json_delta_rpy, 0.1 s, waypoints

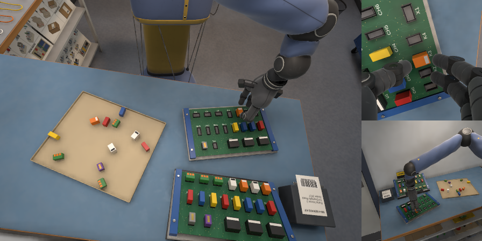R 683 218 76, -9 -1 -100, -92 37 8, 30, tips 0 -27 177, 15 25 178, -15 25 178. Camera 986 -111 657, -42 13 -90, 12 99 9

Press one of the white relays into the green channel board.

{"arm": {"position": {"x": 4.4, "y": -24.1, "z": 29.5}, "rotation": {"roll": 0.1, "pitch": 0.2, "yaw": 0.7}, "grip": 0.22, "thumb": {"thumb_x": 0.0, "thumb_y": -1.7, "thumb_z": -0.8}, "index": {"index_x": 0.0, "index_y": 2.5, "index_z": 0.0}, "middle": {"middle_x": 0.0, "middle_y": 2.5, "middle_z": 0.0}}}
